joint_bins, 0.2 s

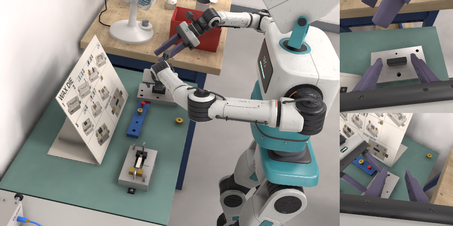R joints -12 69 12 131 -119 55 18, 486 -314 176, 72 26 -64, 34 -94 0, 48. L joints 79 -8 -100 58 -70 41 -38, 472 -256 69, -2 -67 -74, -100 3 0, 76. Torso joints 383. Base. Camera 513 1241 1150, -5 -77 -63, -99 -3 13

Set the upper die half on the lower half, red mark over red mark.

128 128 128 128 128 128 128 95 122 122 127 118 128 127 123 151 128 128 128 128
